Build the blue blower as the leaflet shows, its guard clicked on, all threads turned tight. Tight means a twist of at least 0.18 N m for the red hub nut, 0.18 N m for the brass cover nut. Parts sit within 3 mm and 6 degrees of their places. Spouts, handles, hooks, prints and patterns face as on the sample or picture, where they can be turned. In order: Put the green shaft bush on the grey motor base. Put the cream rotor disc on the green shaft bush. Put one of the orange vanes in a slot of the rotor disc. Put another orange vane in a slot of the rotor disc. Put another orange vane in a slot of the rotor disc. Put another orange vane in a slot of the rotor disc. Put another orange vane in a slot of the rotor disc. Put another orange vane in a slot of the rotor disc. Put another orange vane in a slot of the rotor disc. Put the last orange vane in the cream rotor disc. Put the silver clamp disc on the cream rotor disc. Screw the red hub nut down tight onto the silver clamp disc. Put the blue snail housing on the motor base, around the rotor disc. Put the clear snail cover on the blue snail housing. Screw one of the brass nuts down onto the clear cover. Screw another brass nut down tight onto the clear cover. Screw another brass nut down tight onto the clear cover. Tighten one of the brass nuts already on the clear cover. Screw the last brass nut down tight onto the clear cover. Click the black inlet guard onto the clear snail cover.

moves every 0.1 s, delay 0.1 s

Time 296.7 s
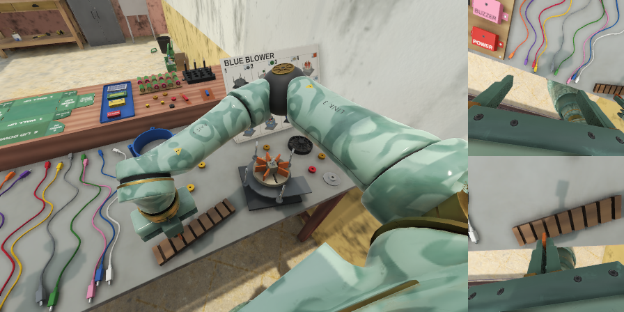C547 R470614292499600501583500555004e524546333 L378562264500600501585500553110e373532196 E469547

R552481529502509500500
R552482530502509500500
R552484530502509500500
R553485530502510500500e569485493
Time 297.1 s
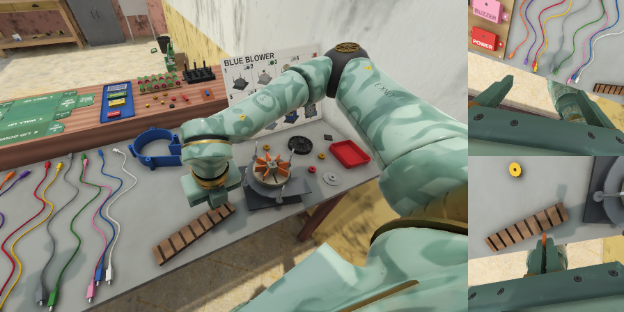C547 R492606306498600504590500543004e551539339 L378562264500600501585500553110e373532196 E469547

R553486530502510500500
R554487530502509500500
R553490530502509500500
R550493529502509500500
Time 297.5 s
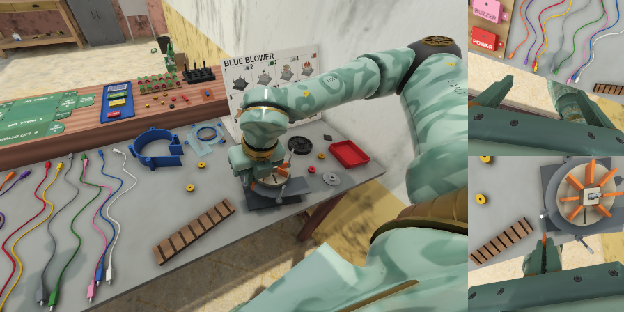C547 R515600319498600507595500530004e582535333 L378563264500600501585500553110e373533196 E469547

R542499524502507500500
R530506517501505500500
R517510510501503499500
R506510503
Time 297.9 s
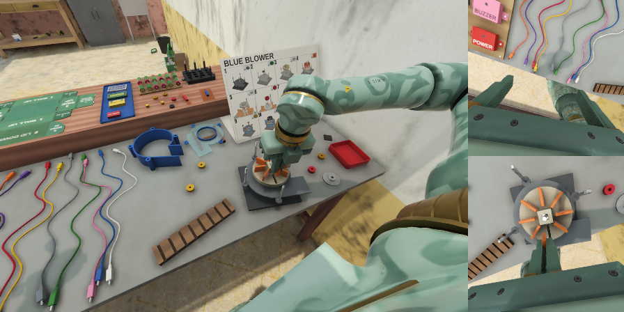C547 R530601328498600509598501521004e603538322 L378563264500600501585500553110e373533196 E469547

R501506500
hold
R500500500
hold
R500501500
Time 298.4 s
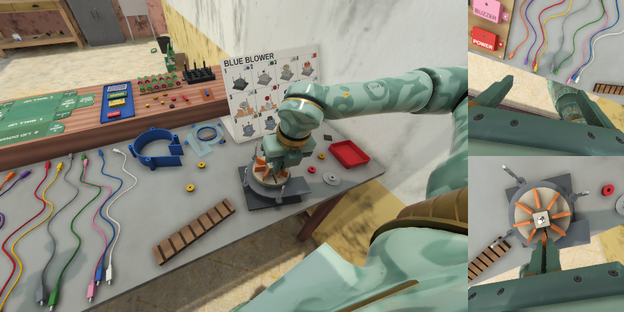C547 R531603329498600510598500520004e604539321 L378563264500600501585500553110e373532196 E469547

R500506500500501500500
R500512501
R500513502500501500500
R500510501
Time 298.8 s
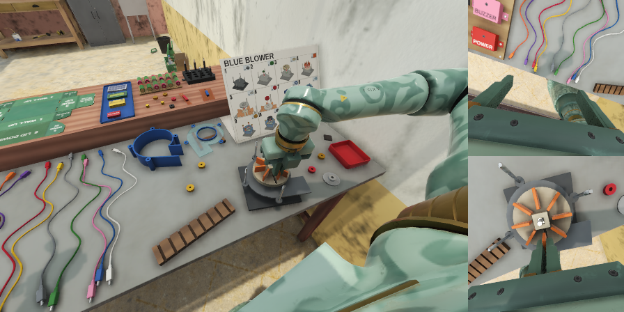C547 R531606329499600510598500520004e603540321 L378563264500600501585500553110e373533196 E469547

R500506500
R500504499
R500502498
R500502498
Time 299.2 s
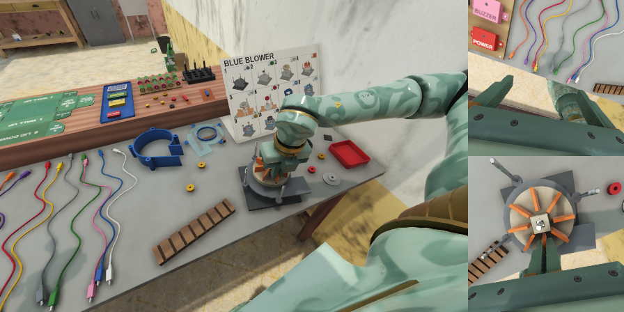C547 R531610329499600510598500519004e603541322 L378563264500600501585500553110e373532196 E469547

R500502499497500500500
R500502500494500500500
R501504501494499499500
R501505501494497499500
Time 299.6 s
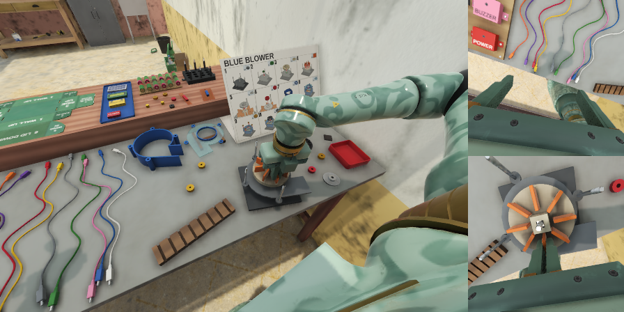C547 R530611329499600505598500519004e602541322 L378563264500600501585500553110e373532196 E469547

hold
hold
hold
hold
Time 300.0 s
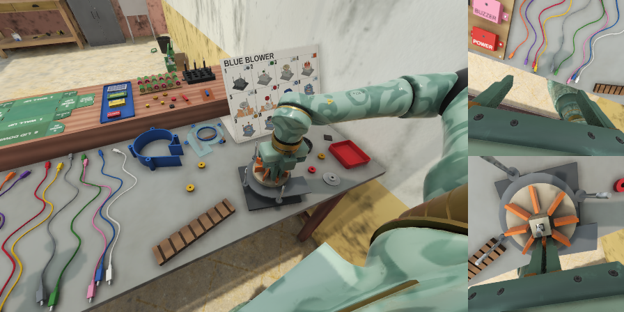C547 R531612329500600500598500522004e601541323 L378563264500600501585500553110e373532196 E469547

hold
R500500500500500500512
hold
hold
hold
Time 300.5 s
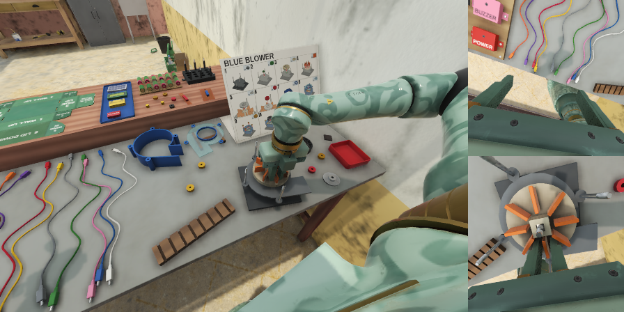C547 R531612329500600500598500522016e601541323 L378563264500600501585500553110e373532196 E469547

R501493500
R501480500500500499500
R505473501
R514475503
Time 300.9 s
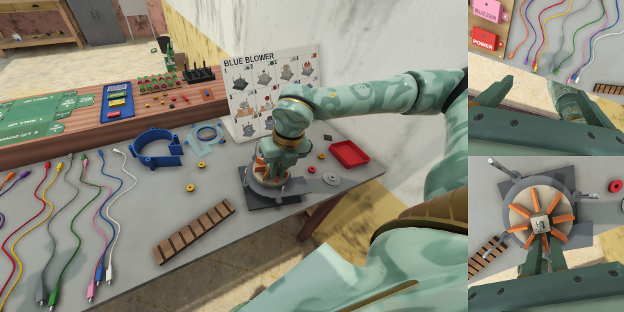C547 R531606330500600500598500522016e602540322 L378563264500600501585500553110e373532196 E469547

R530487507500500500522
R547502512
R558515514
R561522515500501500500
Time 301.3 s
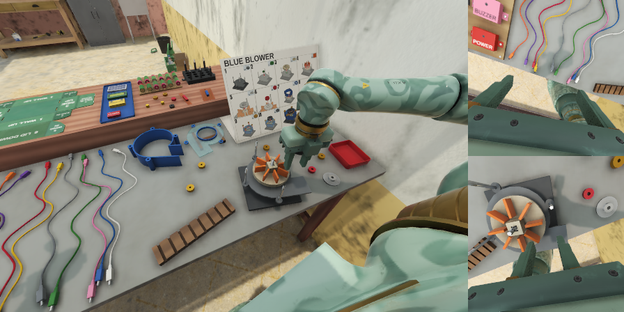C547 R546603334500600500598500522038e613541312 L378563264500600501585500553110e373532196 E469547

R559525515e524512459
R559529516500501499500e518512465 Le501501500
R554529515
R546527512
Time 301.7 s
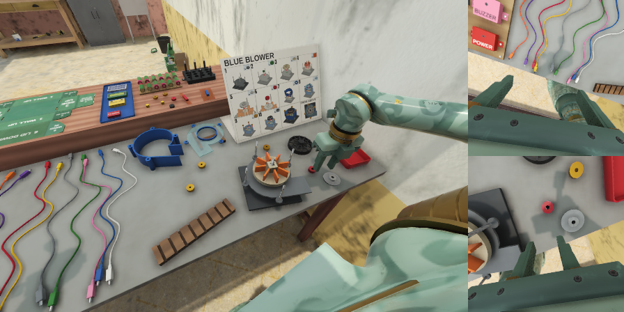C547 R572615341499600499598501520038e624547294 L378563264500600501585500553110e373533196 E469547

R535522508
R521514506
R511507503
R504502501
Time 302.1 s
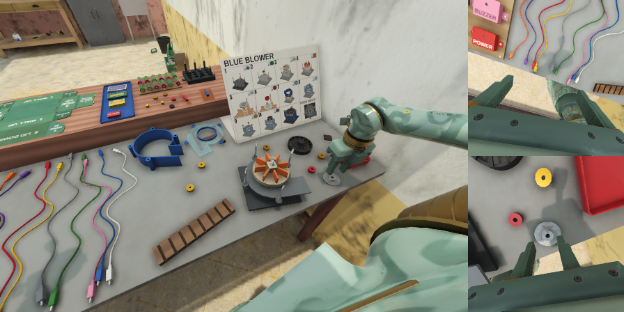C547 R584623344500600499598501520038e626547289 L378563264500600501585500553110e373533196 E469547

hold
R500500500
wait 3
R499499500
hold
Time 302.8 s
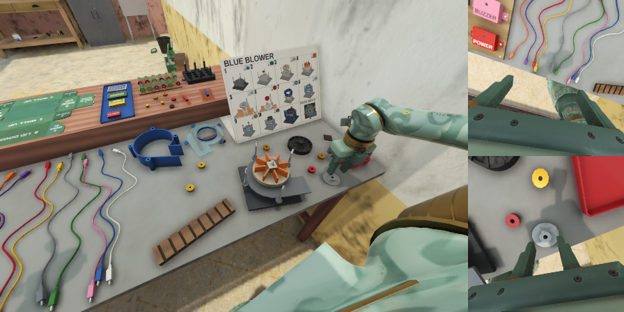C547 R585624345500600499598500520038e626547289 L378563264500600501585500553110e373533196 E469547

hold
R500500499
hold
R500501499
R500508499
R500515499
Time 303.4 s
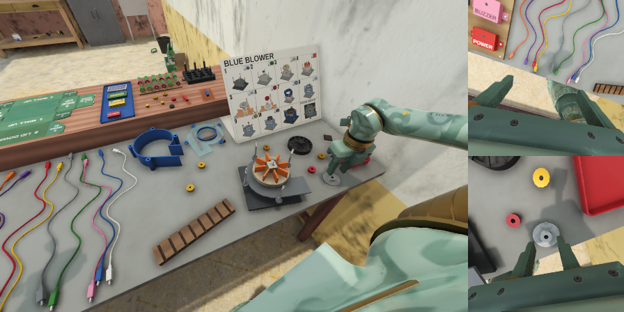C547 R585624344500600499598500520038e626547289 L378563264500600501585500553110e373533196 E469547

R500517500
R500515500
R500511500
R500507500
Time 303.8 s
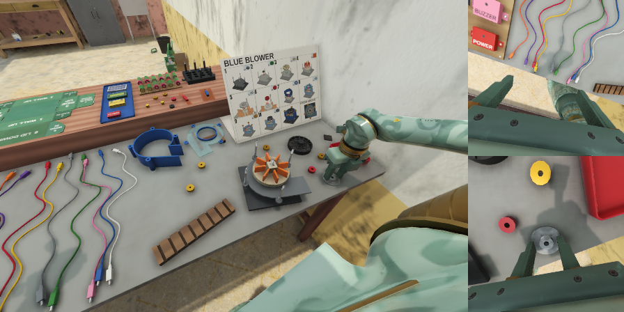C547 R585631344500600499598500520038e625547292 L378563264500600501585500553110e373533196 E469547

hold
hold
R500499499500500500462
hold
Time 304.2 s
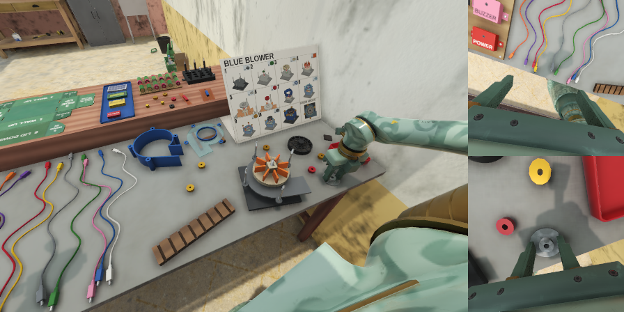C547 R585633344500600499598500520037e625547293 L378563264500600501585500553110e373533196 E469547

hold
hold
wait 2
R498488499
R494476497
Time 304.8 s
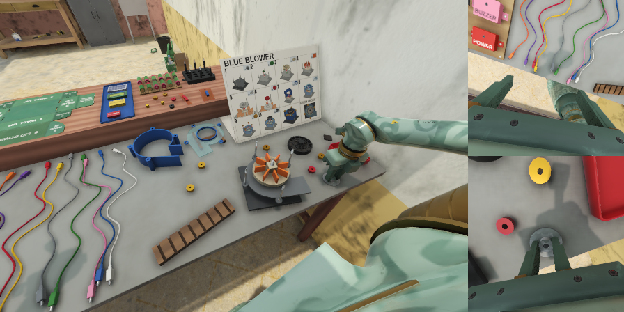C547 R584632344500600499598500520022e625547292 L378563264500600501585500553110e373533196 E469547

R481467490
R467462485
R456461483e495500510
R449462484
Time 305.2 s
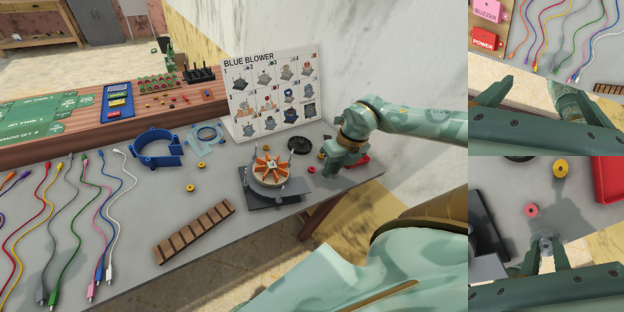C547 R574617340500600500598500520022e626546291 L378563264500600501585500553110e373533196 E469547

R446464489
R444467493
R442469498
R441473503
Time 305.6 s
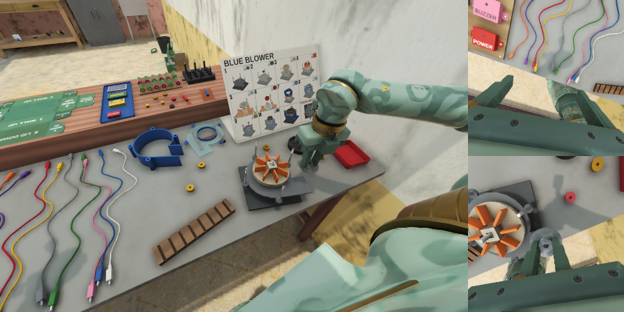C547 R551602335501600499598499520022e619543304 L378563264500600501585500553110e373533196 E469547

R447481507
R456490509e463485533
R473500507
R488506503
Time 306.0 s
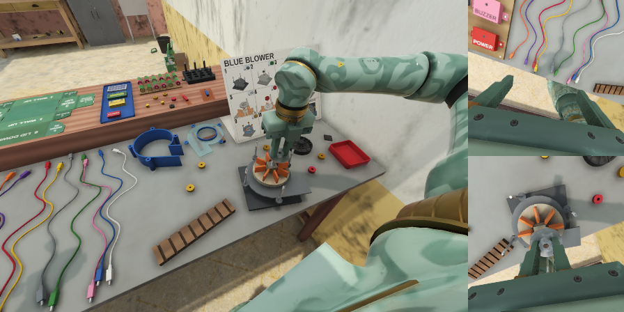C548 R530595338501600499598499520022e602537322 L378563264500600501585500553110e373533196 E469547

R497506501
hold
R500500500
hold
R500500499
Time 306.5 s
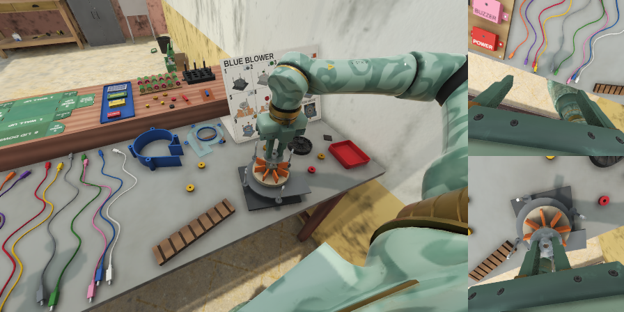C547 R528598338500600499598500520022e599537324 L378563264500600501585500553110e373533196 E469547

R501503500
R501506500501500500500
R500505500
R500503499
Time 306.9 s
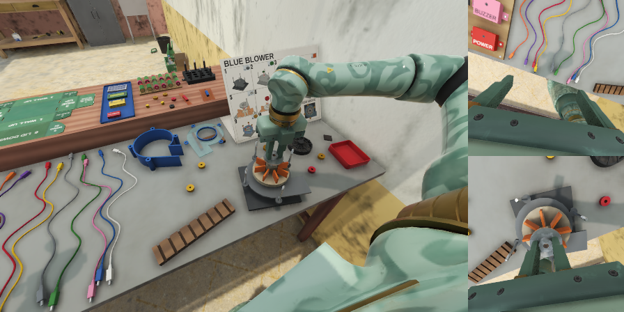C547 R529599338500600500598500520022e599537324 L378563264500600501585500553110e373533196 E469547

R500503500
R500503500
R500504500
R500506499
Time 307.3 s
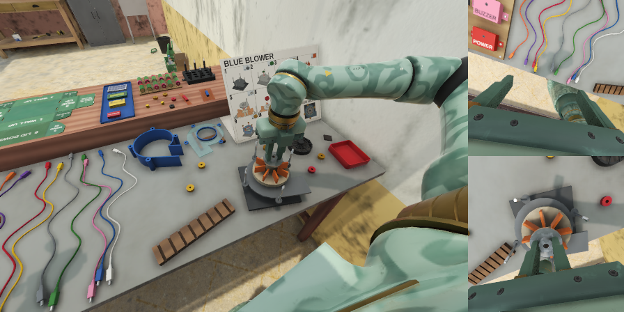C547 R528601338501600500598499520022e599538324 L378563264500600501585500553110e373533196 E469547

R500508500
R500510500
R500510499
R500507499
